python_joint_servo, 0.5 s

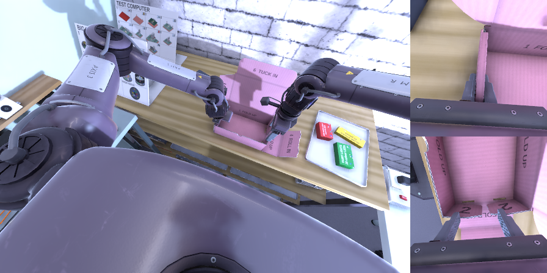R joints 104 25 -118 93 -68 11 67, 497 -114 83, 0 0 -100, 100 0 0, 69. L joints 89 35 -114 105 -54 -34 155, 523 123 22, 48 0 -88, 0 -100 0, 10. Torso joints 760. Base. Head 24 62. Camera 110 27 601, 42 19 -89, 41 -91 0
right.servo_j([1.812, 0.443, -2.051, 1.631, -1.180, 0.198, 1.174])
right.gripper.move(0.069)
left.servo_j([1.548, 0.607, -1.998, 1.835, -0.938, -0.596, 2.701])
left.gripper.move(0.010)
torso.move(0.760)
base.move(0.000, 0.000, 0.000)
head.move(0.423, 1.090)

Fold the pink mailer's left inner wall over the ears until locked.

right.servo_j([1.793, 0.434, -2.064, 1.613, -1.163, 0.185, 1.164])
right.gripper.move(0.072)
left.servo_j([1.498, 0.601, -2.028, 1.797, -0.841, -0.651, 2.640])
left.gripper.move(0.009)
torso.move(0.758)
